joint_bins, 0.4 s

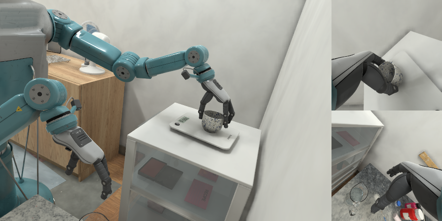R joints 46 3 -34 108 -2 -101 34, 563 -67 774, 0 0 -100, 100 0 0, 96, tips 15 -12 123, 21 106 124, 4 106 125. L joints 79 20 -16 55 24 -79 2, 752 328 861, 0 0 -100, -100 -2 0, 70, tips 15 -8 125, 21 -98 127, 4 -89 126. Torso joints 163. Camera 863 -399 1167, -34 86 -39, 89 42 16

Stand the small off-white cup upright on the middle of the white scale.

128 128 128 128 128 128 128 255 128 128 128 128 128 128 128 128 128 128 128 128 128 128 128 128 194 128 136 128 128 124 127 128 122 128 128
